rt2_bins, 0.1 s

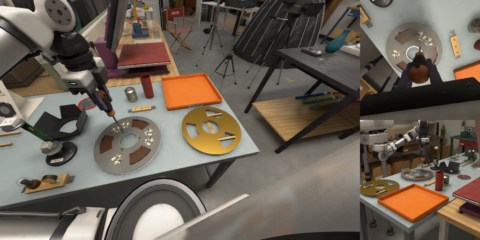R 609 93 193, 0 0 -100, 93 -37 1, 31. Base. Camera 243 -28 454, 61 -23 -76, -36 -93 0

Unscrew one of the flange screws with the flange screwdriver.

0 128 128 128 129 128 86 205 128 128 128
